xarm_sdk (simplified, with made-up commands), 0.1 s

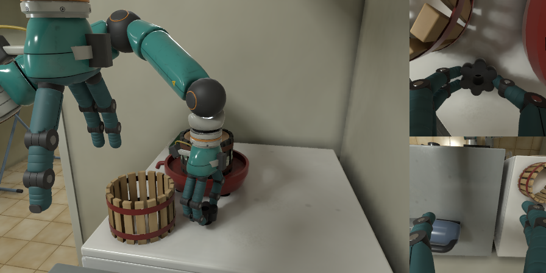R 435 -62 251, 0 0 -100, 0 100 0, 126, tips 0 -75 146, 12 74 147, -12 74 147. L 548 194 30, 0 0 -100, 45 90 0, 42, tips 0 29 145, 12 -29 146, -12 -30 146. Base. Camera 605 -362 394, -10 93 -34, 99 10 0
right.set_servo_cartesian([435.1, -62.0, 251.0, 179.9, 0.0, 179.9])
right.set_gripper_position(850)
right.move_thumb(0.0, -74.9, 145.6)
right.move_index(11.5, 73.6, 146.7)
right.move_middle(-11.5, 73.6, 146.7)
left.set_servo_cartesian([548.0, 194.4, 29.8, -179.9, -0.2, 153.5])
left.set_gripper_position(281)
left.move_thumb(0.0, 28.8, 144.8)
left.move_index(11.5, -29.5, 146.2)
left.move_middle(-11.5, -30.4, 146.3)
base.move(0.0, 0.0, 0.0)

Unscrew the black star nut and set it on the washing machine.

right.set_servo_cartesian([434.9, -62.0, 251.1, 179.9, 0.0, 179.9])
left.set_servo_cartesian([548.1, 194.8, 28.5, -179.9, -0.1, 153.5])
left.set_gripper_position(91)
left.move_thumb(0.0, 19.3, 141.8)
left.move_index(11.5, -21.5, 144.1)
left.move_middle(-11.5, -21.9, 144.3)
